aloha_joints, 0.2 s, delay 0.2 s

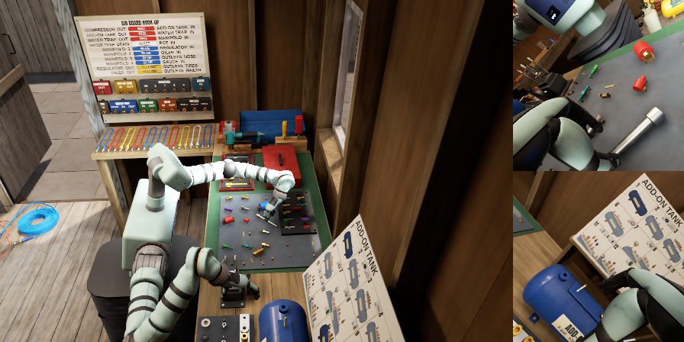R joints 3 95 58 117 138 -121 74, 387 -399 360, 0 0 -100, 100 0 0, 81, tips 13 -10 103, 18 89 104, 3 90 105. L joints 71 53 -49 68 -116 127 34, 531 247 54, -3 3 -100, 66 75 0, 21, tips 13 -16 105, 12 -63 105, 5 -36 62. Torso joints 163. Base. Camera 420 -1111 1359, 3 80 -60, 100 -6 -2
[1.231, 0.919, -0.859, 1.187, -2.027, 2.216, 0.590, 0.26, 0.013, -0.016, 0.105, 0.012, -0.063, 0.105, 0.005, -0.036, 0.062, 0.052, 1.656, 1.008, 2.050, 2.415, -2.108, 1.287, 1.00, 0.013, -0.010, 0.103, 0.018, 0.089, 0.104, 0.003, 0.090, 0.105, 0.163, 0.000, 0.000, 0.000]

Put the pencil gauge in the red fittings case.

[1.206, 0.927, -0.858, 1.200, -2.024, 2.196, 0.578, 0.20, 0.012, -0.020, 0.105, 0.012, -0.058, 0.105, 0.005, -0.036, 0.062, 0.052, 1.656, 1.008, 2.050, 2.415, -2.108, 1.288, 1.00, 0.013, -0.010, 0.103, 0.018, 0.089, 0.104, 0.003, 0.090, 0.105, 0.163, 0.000, 0.000, 0.000]
